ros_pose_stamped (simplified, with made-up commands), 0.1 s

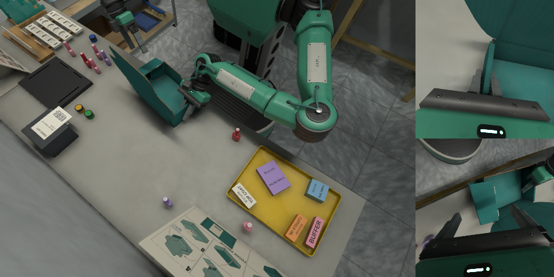R 497 -179 146, 2 44 -90, 9 89 44, 110. L 547 95 27, 62 -4 -78, -5 -100 1, 16. Base. Camera 832 481 752, -33 -31 -89, -67 74 -1
right_pose: {position: {x: 0.4972, y: -0.1787, z: 0.1463}, orientation: {x: -0.045, y: -0.973, z: -0.226, w: 0.000}}
right_gripper: {position: 0.1100}
left_pose: {position: {x: 0.5472, y: 0.0954, z: 0.0270}, orientation: {x: 0.943, y: -0.019, z: 0.331, w: 0.013}}
left_gripper: {position: 0.0164}
base: {forward: 0.0000, left: 0.0000, turn_left: 0.000}

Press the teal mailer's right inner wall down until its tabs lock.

right_pose: {position: {x: 0.5029, y: -0.1595, z: 0.1080}, orientation: {x: -0.026, y: -0.965, z: -0.261, w: -0.014}}
left_pose: {position: {x: 0.5471, y: 0.0944, z: 0.0181}, orientation: {x: 0.939, y: -0.017, z: 0.344, w: 0.010}}
